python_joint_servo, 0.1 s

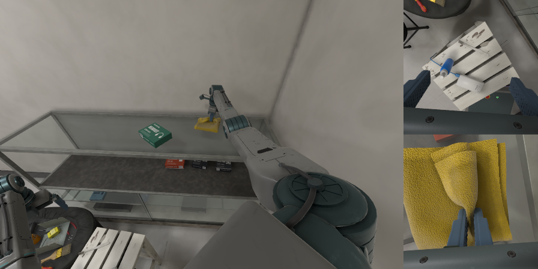R joints 64 36 27 20 -89 -65, 711 -678 1075, 13 1 -99, 54 -84 6, 8. L joints 44 0 63 0 -107 0, 724 239 991, 0 0 -100, 0 -100 0, 110. Torso joints 894. Camera 121 -60 1617, 58 -52 -62, -67 -75 0
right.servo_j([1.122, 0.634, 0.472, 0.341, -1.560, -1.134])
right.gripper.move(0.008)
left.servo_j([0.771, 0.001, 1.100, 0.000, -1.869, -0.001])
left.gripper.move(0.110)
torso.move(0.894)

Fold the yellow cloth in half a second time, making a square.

right.servo_j([1.134, 0.632, 0.452, 0.334, -1.552, -1.140])
right.gripper.move(0.048)
